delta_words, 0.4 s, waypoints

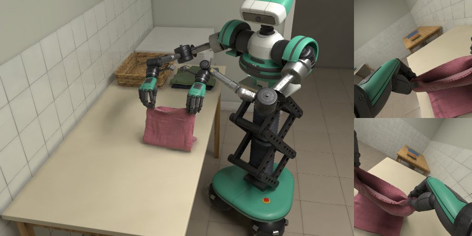R -152 846 1527, 5 95 -31, -35 -28 -90, 0, tips 15 39 125, 22 53 126, 1 51 126, -13 47 121, -28 49 109. L 25 844 1462, -22 95 -22, 26 28 93, 2, tips 15 -36 125, 22 -53 126, 2 -53 126, -13 -47 122, -28 -49 109. Base. Camera 1046, -2 52 86, 100 4 0

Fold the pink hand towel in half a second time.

R right 10 up 45 away 1 tipnear 4 cw 4 tipleft 1t506542476i496473486m504488493r500500500l500500500 L right 7 up 46 near 9 tipnear 4 cw 3 tipleft 2 close 2t506457476i497525487m504514493r500500500l500500500 B500500500
